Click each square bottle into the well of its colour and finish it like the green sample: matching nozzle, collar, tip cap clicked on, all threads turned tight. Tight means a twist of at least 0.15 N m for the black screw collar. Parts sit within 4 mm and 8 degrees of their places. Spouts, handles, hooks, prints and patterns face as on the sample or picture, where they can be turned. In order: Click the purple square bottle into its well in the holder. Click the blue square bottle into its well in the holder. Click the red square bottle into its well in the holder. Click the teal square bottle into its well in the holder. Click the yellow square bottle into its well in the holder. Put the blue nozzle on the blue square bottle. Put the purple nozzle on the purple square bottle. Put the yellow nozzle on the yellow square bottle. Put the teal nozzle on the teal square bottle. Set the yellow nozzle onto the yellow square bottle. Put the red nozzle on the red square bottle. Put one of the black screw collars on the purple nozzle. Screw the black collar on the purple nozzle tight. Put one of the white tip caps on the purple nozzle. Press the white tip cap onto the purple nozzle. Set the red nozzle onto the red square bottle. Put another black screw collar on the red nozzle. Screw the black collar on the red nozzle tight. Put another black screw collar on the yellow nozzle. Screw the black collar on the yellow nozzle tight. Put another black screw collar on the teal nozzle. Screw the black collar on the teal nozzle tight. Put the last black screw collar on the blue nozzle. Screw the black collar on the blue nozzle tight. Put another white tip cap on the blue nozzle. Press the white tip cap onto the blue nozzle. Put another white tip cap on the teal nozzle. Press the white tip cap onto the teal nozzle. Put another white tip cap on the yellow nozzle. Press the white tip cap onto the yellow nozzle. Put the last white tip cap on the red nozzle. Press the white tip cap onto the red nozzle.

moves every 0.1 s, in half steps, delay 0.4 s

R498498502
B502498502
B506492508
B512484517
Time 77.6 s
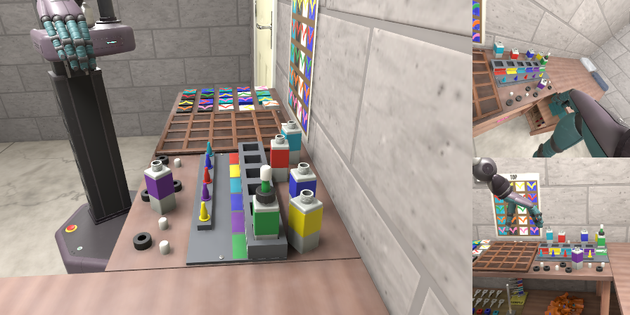C528 R421531426500600500559500419096t515488623i521606624m504606625r487607622l472604602e362419497

B518475525
B524468533
B530461540
B535456547
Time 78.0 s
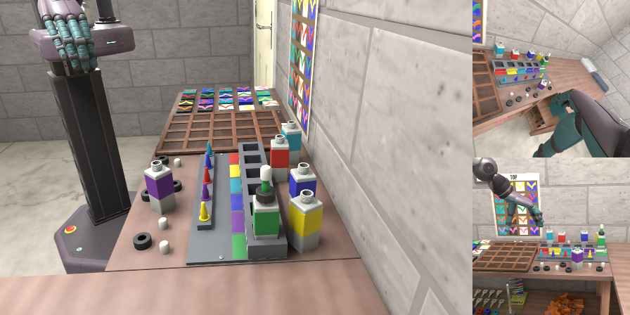C528 R422531425500600500560500420096t515488623i521606624m504606625r487607622l472604602e362419495

B539451551
B542448555
B544446558
B546444560
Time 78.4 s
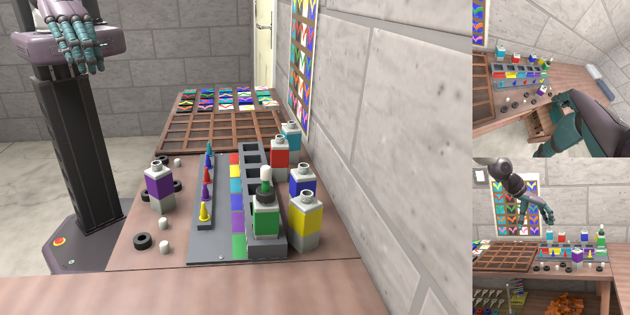C528 R428531415500600500568500427096t515488623i521606624m504606625r487607622l472604602e362419481

R500500500 B546444560
B545445559
B543447557
B540450554
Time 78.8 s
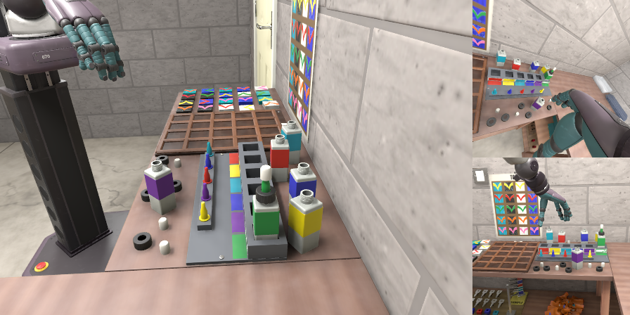C528 R443531398500600500580500440096t515488623i521606624m504606625r487607622l472604602e366419449

B536455549
B531460543
B526466536
B521472528
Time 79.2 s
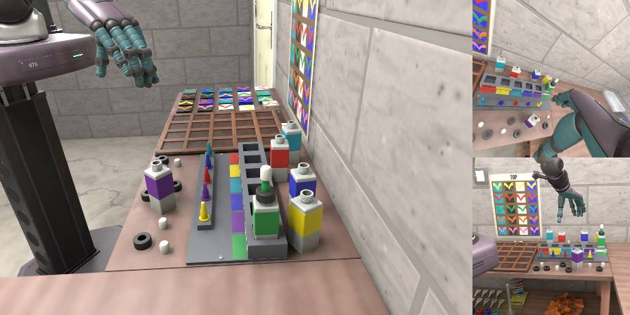C528 R457531386500600500588500452096t515488623i521606624m504606625r487607622l472604602e373419429

B515480520
B509488512
hold
hold
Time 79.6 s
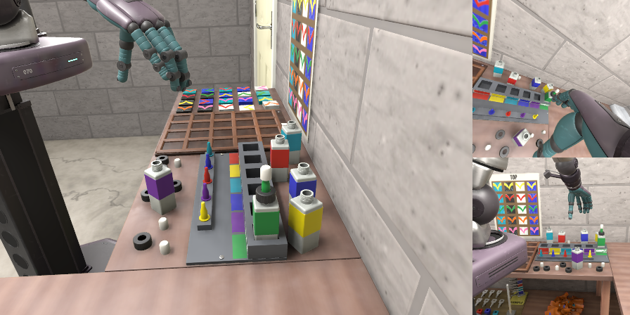C528 R470531379500600500593500463096t515488623i521606624m504606625r487607622l472604602e381419410

hold
hold
hold
hold
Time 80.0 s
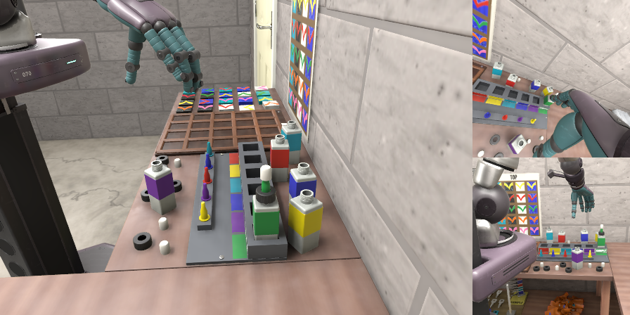C528 R473531378500600500594500466096t515488623i521606624m504606625r487607622l472604602e385419404

hold
hold
hold
Ri501500500m501500500r500484501l500495502
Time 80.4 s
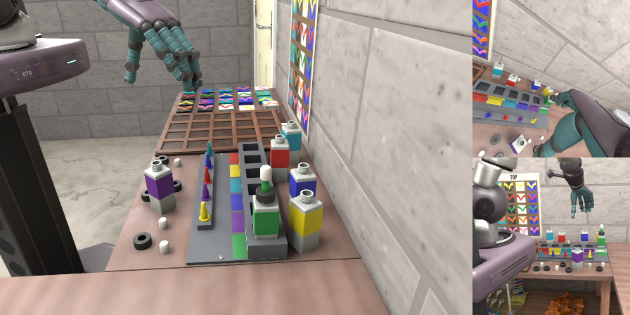C528 R473531378500600500594500466096t515488623i521606624m504606625r487607622l472604602e385419404

Ri502500500r500456492l502471507
Ri502500500m502500500r502439465l506443491
Rr503454448l507443463
Rl504469455
Rl501493468
Rl500500490
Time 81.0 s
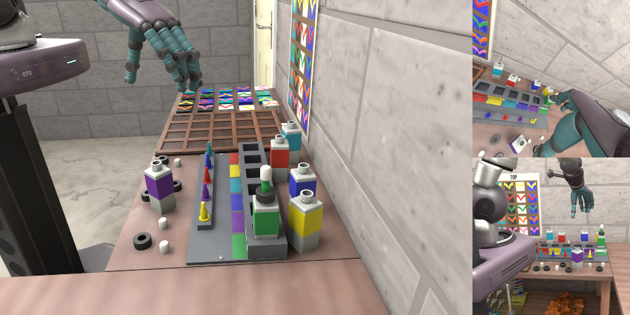C528 R473531378500600500594500466096t515488623i522605624m505606625r487586622l472594606e385419404

R498500500t500503501i500496501m500496500r500501495l501500495
R490518501500508500500t500512501i500485501m500488500
R480540501500518500500m500488500
R474556503500526500500t500512500i501489500m500488500
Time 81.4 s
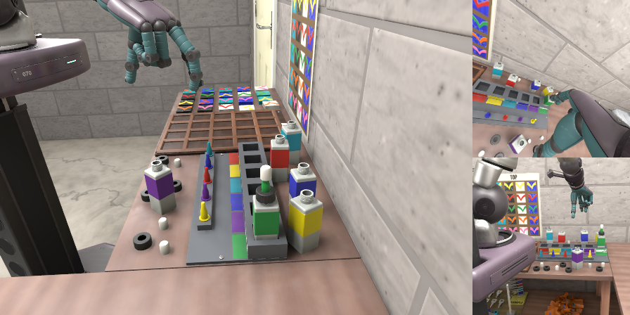C528 R473531378500600500594500466096t515488623i523606624m506606625r490540571l478539564e385419404

R476558505500528500500t500511500i501490500m500488500
R478556503500526500500t500506500i500495500m500489500
R478562501498528500500t500506500i500496500m500495500
R474570499498532500500t500502500i499500500
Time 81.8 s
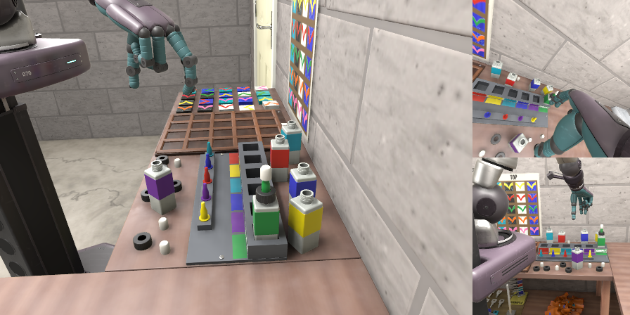C528 R472534378500600500593500462081t515498625i523592626m506596625r490541566l479539559e388418406

R478570499498532500500t501518499i499491500m500493499r500500499l500500499
R480560499498528500500t500504500i500499500m500498500r500499500l500500501
R488540497498518500500t500499500i501500500l500500501
Rm500503500r500500501
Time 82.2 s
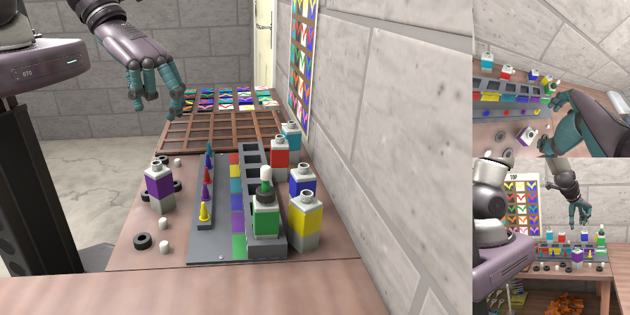C528 R468546379500600501584501446060t515508624i524584626m506584625r490541566l479539559e407420419

Ri500501500
R496500500
hold
hold
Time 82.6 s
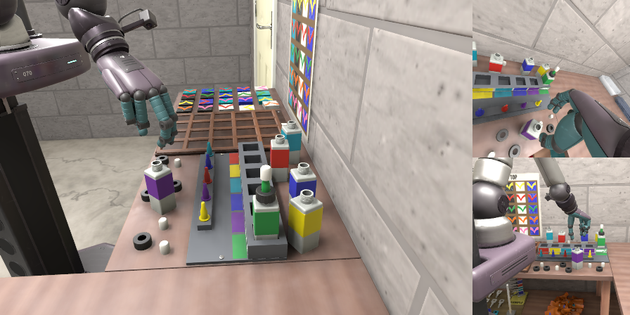C528 R465556379500600500575500434053t515513624i524582626m506581625r490540566l479539560e418425425

hold
hold
R496498500
hold
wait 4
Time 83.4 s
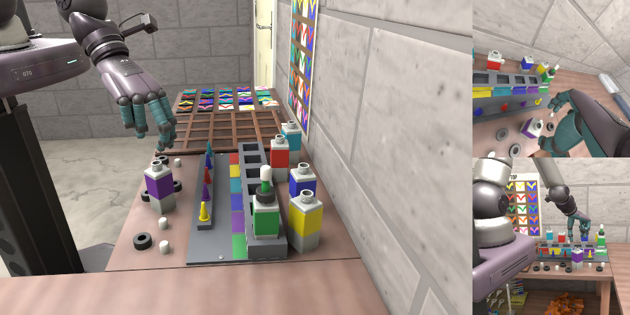C528 R465556379500600500575500433056t515511624i524582626m506583625r490540566l479539560e419425425

hold
R498498500e486504501
Re478506503
Re470510506
R498496498e466512508
Re465516510
R498496498e459518512
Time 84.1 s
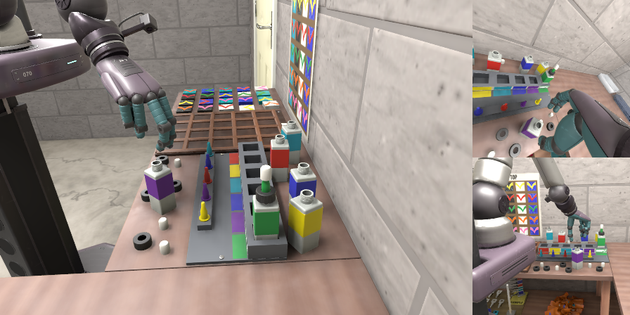C528 R465556379500600500575500433056t515511624i524582626m506583625r490540566l479539560e417426426

Re455522513
Re453526513
Re451530515
Re449532515
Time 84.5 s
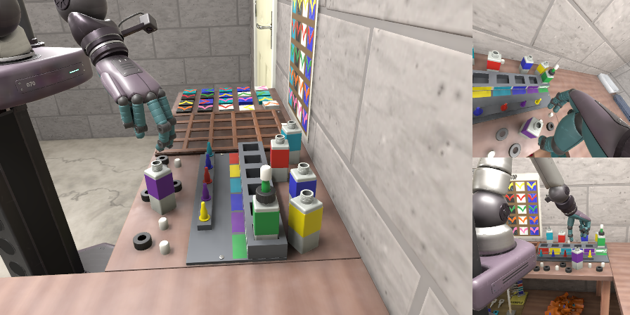C528 R465556378500600500575500433056t515511624i524582626m506583625r490540566l479539560e413427427

Re449534515
Re451536513
Re453538513
Re453540513
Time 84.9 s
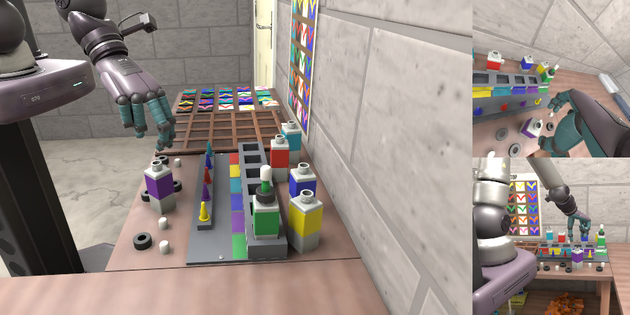C528 R465556378500600500575500433056t515511624i524582626m506583625r490540566l479539560e405432429

Re453542513
Re453544511
Re454544509
R498500500e458544506
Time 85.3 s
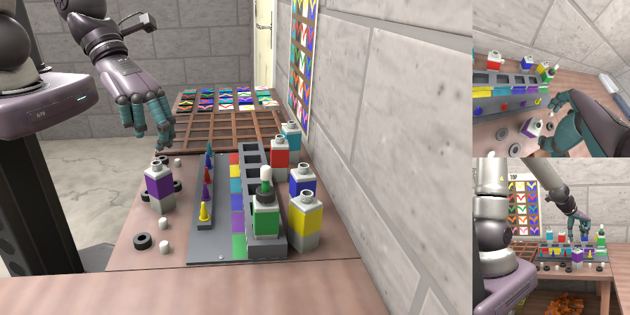C528 R465556378500600500575500433056t515511624i524582626m506583625r490540566l479539560e397438431

Re464540506
Re470536504
Re476530503
Re480524501
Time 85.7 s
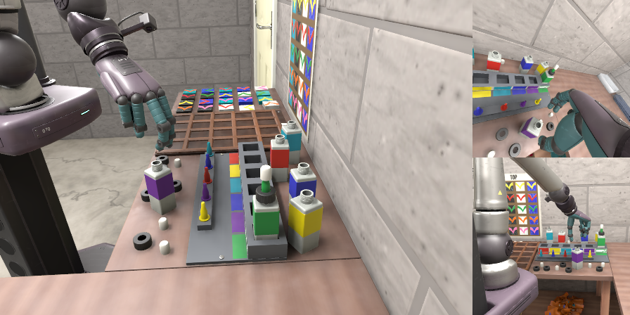C528 R465555378500600500575500433056t515511624i524582626m506583625r490540566l479539560e389445433

hold
Re490514501
hold
hold
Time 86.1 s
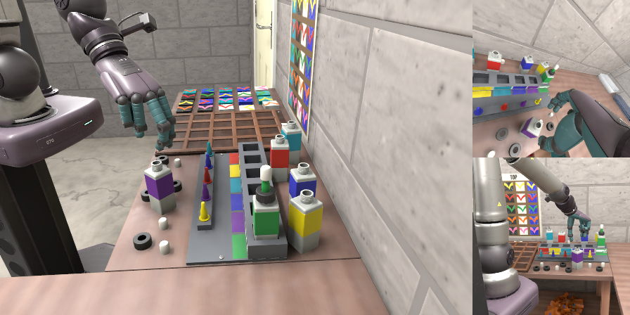C528 R465556378500600500575500434056t515511624i524582626m506583625r490540566l479539560e382453434

hold
hold
R500522500492500506500
R502540502485500513500
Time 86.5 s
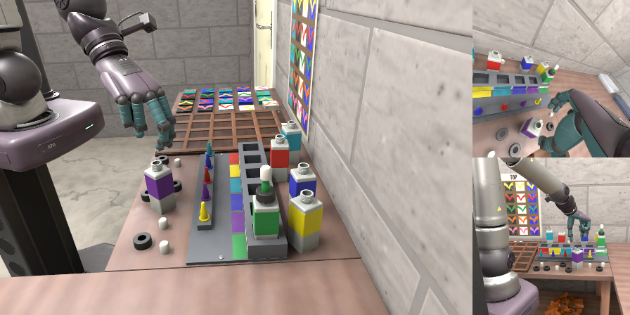C528 R465555379500600500575500433056t515511624i524582626m506583625r490540566l479539560e380454434

R504552504481500515500
R504544504485500513500
R502528502490500507500
hold
hold
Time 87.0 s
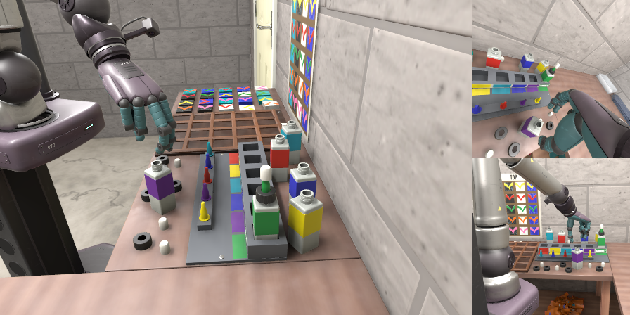C528 R465560378495600495575500433056t515511624i524582626m506583625r490540566l479539560e386455435

hold
hold
R498518500t500506500i500495500m500495500
R496536500
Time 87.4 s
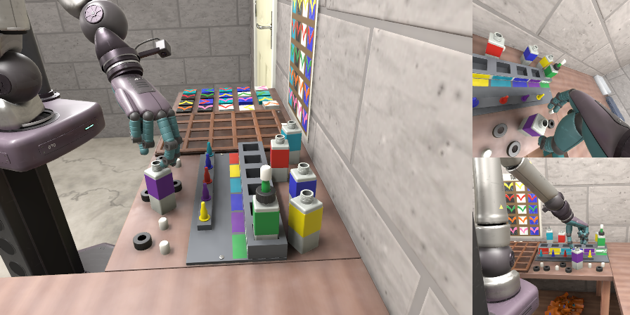C528 R465564379491599489575500433056t515511624i524582626m506583625r490540566l479539560e390456436

R496548500500500502500i500495500m500495500
R498546500t500504500i500494500m500495500
R498532500t500504500i500494500m500496500
R498518500t500504500i500494500m500496500
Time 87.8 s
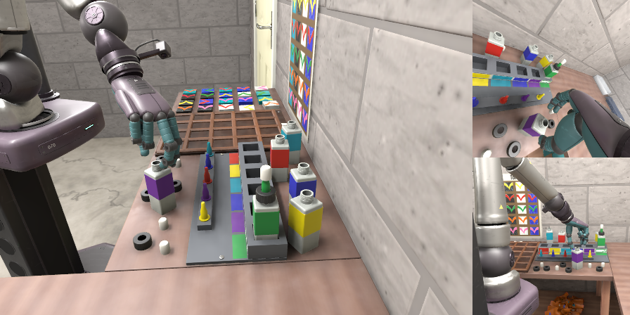C528 R465566379491599489575500433050t515514624i524580626m506580625r490540566l479539560e391456437

R498506500t500504500i500494500m500496500
Rt500504500i500494500m500496500
R498502498t499500500i500499500m500496501
Rm500496500
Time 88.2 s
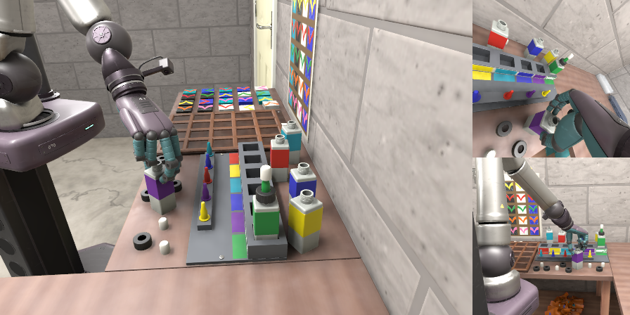C528 R465573379490599489575500433037t515520624i524572626m506574625r490540566l479539560e399458438

Rt500502500i500497499m501500500
R498502500t501511498i499493498m500498498r500500499l500500499
Rt502518496i499490498m500494498r500500497l500500497
Rt502522494i499488497m499491497l501500497
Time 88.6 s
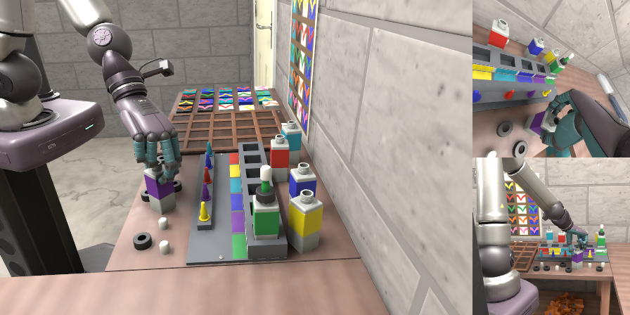C528 R465573379490599489575500433034t515520625i524569626m506570626r490540566l479539560e400458438

Rr500500497
Rr500500497l501501497
Ri498488497r500500497
R498496500r500500497l500500498
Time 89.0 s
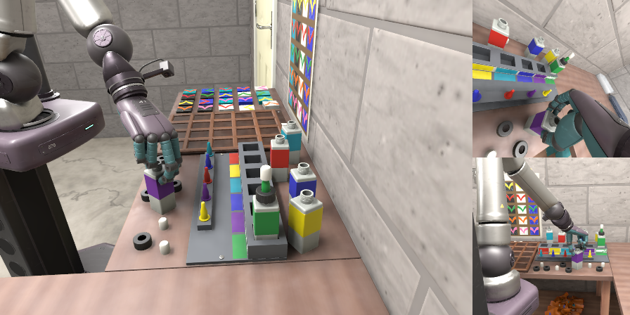C528 R465574379490599489575500433031t515522624i524568626m506569625r490540564l479539558e400458438

R500470498500494500500r500500497l500500498
R508440498500486500500
R528422490500474500500t502520495r500501498l500501498
R549422485500464500500
R575440480500458500500
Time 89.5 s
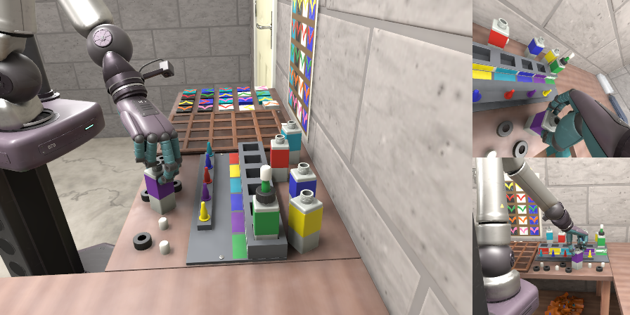C528 R465574379490599489575500433030t515523624i524568626m506569625r491540561l479540555e400458438

R591458475502456498500r499501498l500501499
R601478472502456498500
R602490470500456498500
R603500472500454500500r500502499
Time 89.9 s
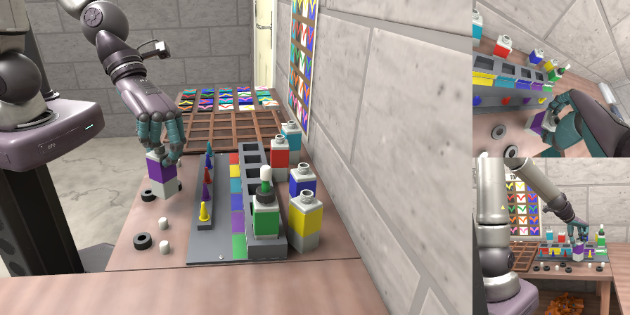C528 R469563378491599488582500443030t515523624i524568626m506569625r491541558l479540552e391456433

R601506472500454500500
R601514472500456498500
R595520473500458498500
R577526478500464498500
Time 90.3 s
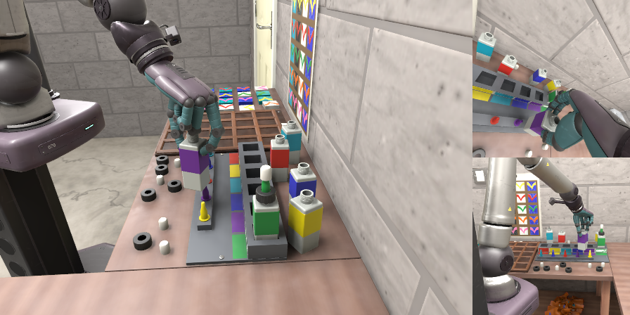C528 R488558372495599486595500469030t515523624i524568626m506569625r490541556l478541551e399459419

R555526483500474498500
R530518490500484498500
R512508497
hold
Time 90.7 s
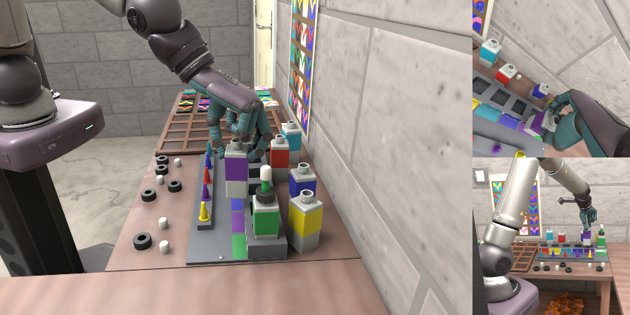C528 R506560367498599486600501495030t515523624i524568626m506569625r490543556l478541551e408468403

hold
hold
hold
R498504500502504500500
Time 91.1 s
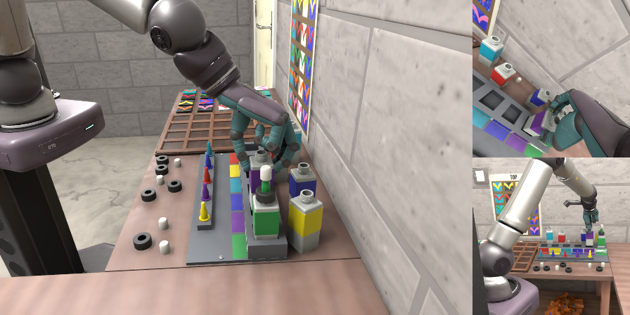C528 R511563366500599486600500504030t515523624i524568626m506569625r490543556l478541551e411471398

R500510500502508498500
R500516500
R500520500
R498524500
R498528500
R498520500
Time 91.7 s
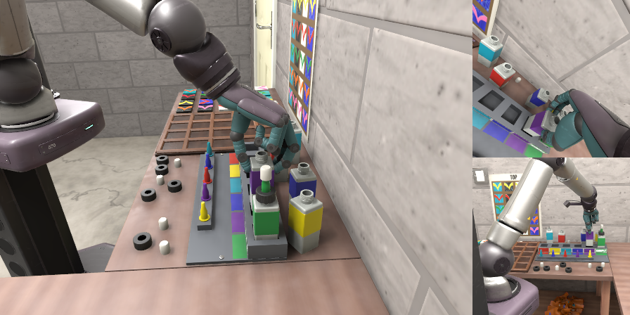C528 R512564366500599486600500502030t515523624i524568626m506569625r490543556l478541551e411472398

R498510500500500500500
hold
hold
hold
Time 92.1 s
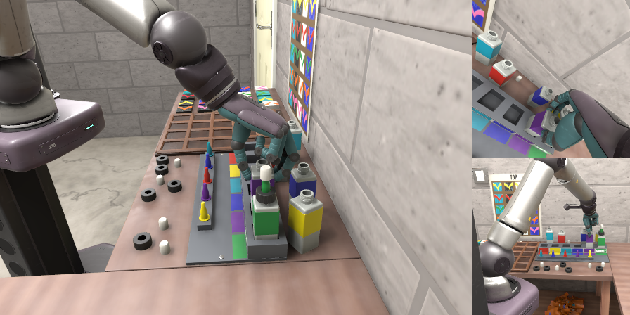C528 R512568366501599487600499501030t515523624i524568626m506569625r490543556l478541551e412473397

R498506500t503525493i498485496m500489496
R498514500t505537486i497479493m500483493r500500501
R498524500t505540483i497477492m500482492
R498530500t505541483i498476492m499481493r499500500
R498534500
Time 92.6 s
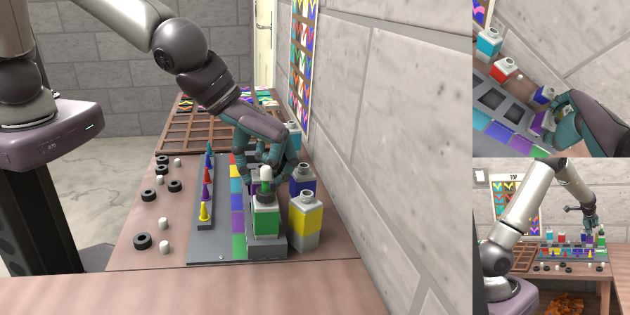C528 R512570366501599487600500501030t515523624i524568626m506569625r490543556l478541551e413473397

R498544500r500500499
R496544500
hold
R496542500
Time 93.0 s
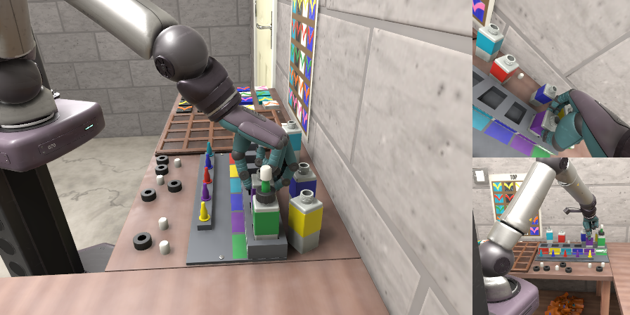C528 R512572366501599486600499501029t515523624i524567626m507568624r490543557l478541551e414474396

hold
hold
R496522500t505540485i496481493m500485494
R496506500t505538487i496483494m500486495
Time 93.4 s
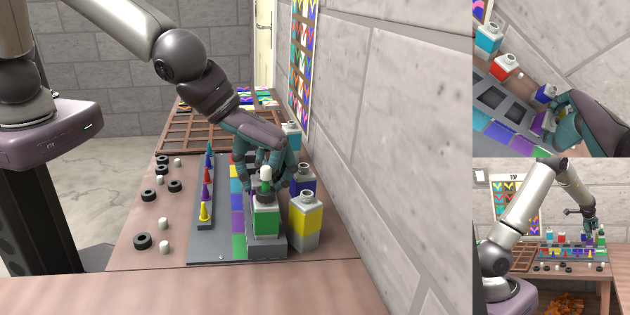C528 R512573366502599486600498500029t514521624i525565625m506566624r490543556l478541551e414475396

R496498500t504536488m499487496
R496494500t504535489i498484495m499488496
R496494500t504534489
R496494500t504533489i498484495
Rt503532490
Ri497484495m500488495
